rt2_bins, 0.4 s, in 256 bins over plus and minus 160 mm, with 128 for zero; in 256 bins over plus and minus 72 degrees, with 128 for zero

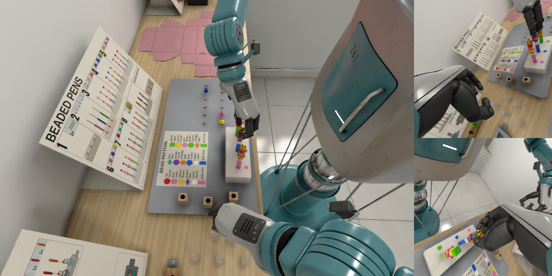R 362 41 174, 0 -2 -100, -40 92 -1, 18, tips 15 30 124, 24 63 125, 7 63 126. L 393 311 212, 0 0 -100, -86 51 0, 13, tips 17 -27 106, 17 -66 107, 6 -44 74. Base. Camera 438 398 660, 2 -55 -84, -100 -3 -1

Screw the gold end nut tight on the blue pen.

0 127 128 128 128 128 210 209 128 128 128 128 128 128 128 128 128 128 128 128 128 128 128 220 128 128 128 128 128 128 128 128 128 128 128 128
